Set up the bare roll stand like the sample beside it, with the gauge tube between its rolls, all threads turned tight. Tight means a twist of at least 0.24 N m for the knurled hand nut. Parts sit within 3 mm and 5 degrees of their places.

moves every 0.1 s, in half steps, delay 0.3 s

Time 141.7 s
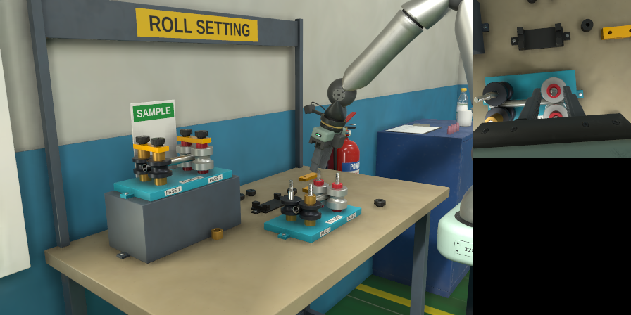C511 R554568548477595521567500574038e629458498

R402522444504500502500
R400530443503500505500
R401532445503500505503e426528507
R403534445503500505500
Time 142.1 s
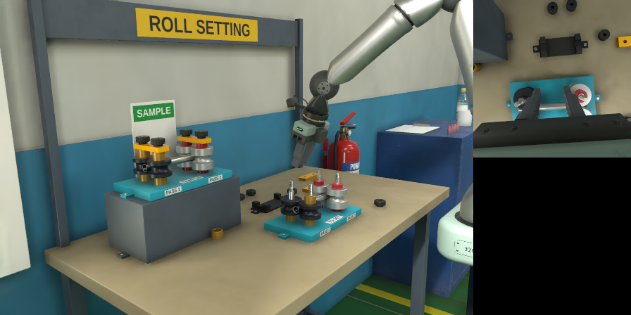C511 R535568537476594523567499574038e619460499

R405538447503500505500
R403540445503500505500
R405542447503500505500
R406546449503500505500
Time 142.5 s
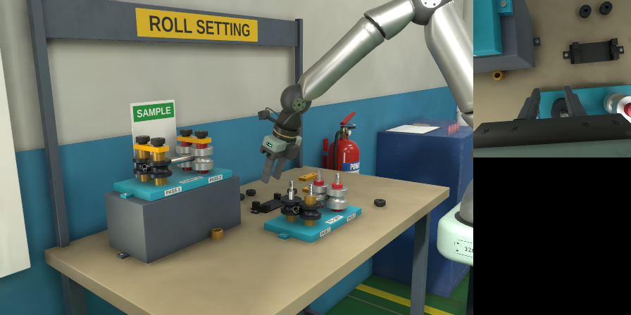C511 R513576525473593525567500574041e601467498

R411546450505500504500
R422548455
R434546464e445552488
R458540479499500503500
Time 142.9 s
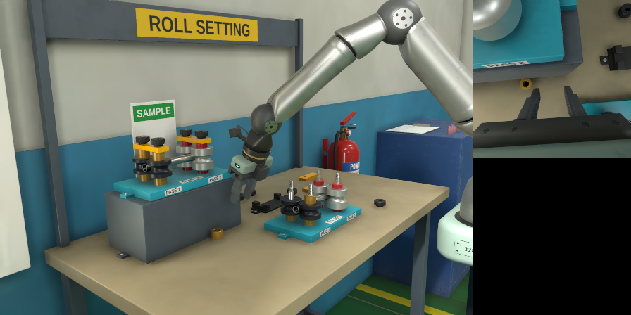C511 R493585513470591528568499574041e584479492

R478532488
R491518494
hold
hold
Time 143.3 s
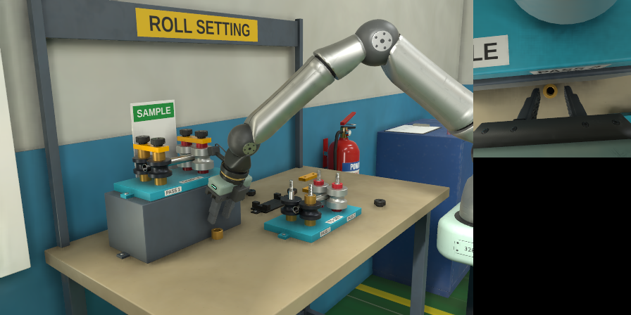C511 R483595507469591528568500574041e574488489

hold
R499518503
R498534504
R498536504
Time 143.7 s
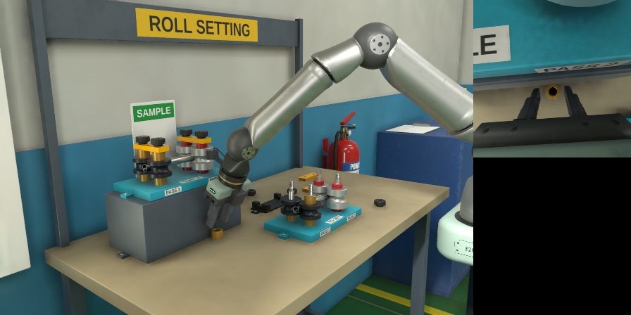C511 R482595507469591528567500574041e574489489

R498524501501498502500
R500514500
hold
hold
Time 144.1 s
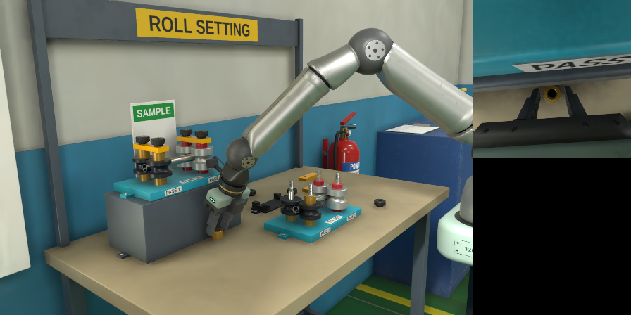C511 R482602507468591528567500574041e571492488

R500498500500500500460
hold
R500500500
hold
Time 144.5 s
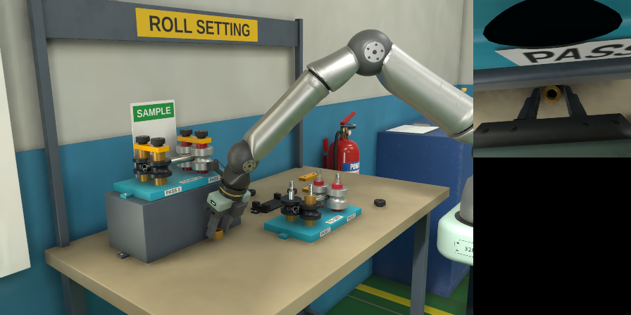C511 R482603507468590528567500574033e571492488

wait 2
R503494498
R505486497
R508472497
R513458501
R535440511
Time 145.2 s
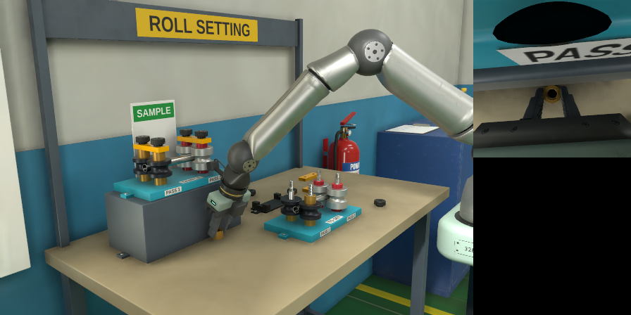C511 R482602507468590528567500574028e572491488

R557428518
R574426524
R583432526e582436517
R589436528
